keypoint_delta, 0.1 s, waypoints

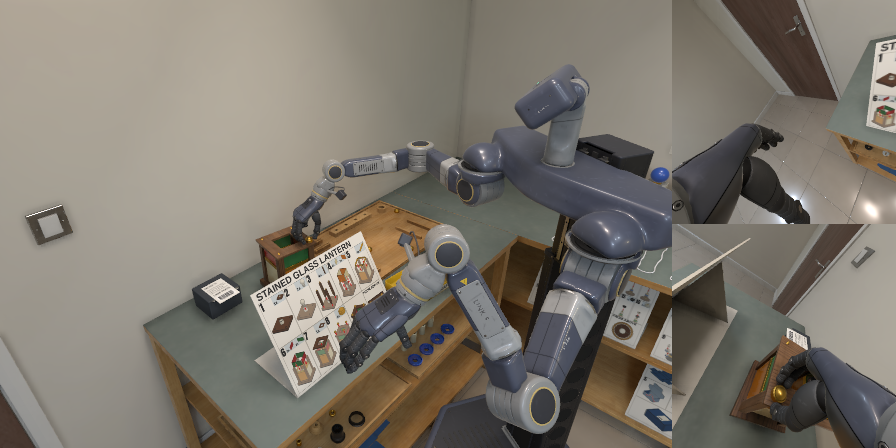R -125 753 1237, 1 100 0, -88 1 -47, 28, tips 15 25 125, 24 68 126, 7 68 126, -10 40 65, -21 39 59. L 48 600 582, 0 100 0, 97 0 26, 96, tips 15 12 123, 21 -106 124, 4 -106 125, -13 -107 122, -28 -104 102. Base. Camera 963, -2 49 87, 100 4 0

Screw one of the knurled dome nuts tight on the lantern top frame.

R500500500492501503507501497t500503500i500497500m500497500r500500500l500500500 L500500499501500501501500501 B500500500
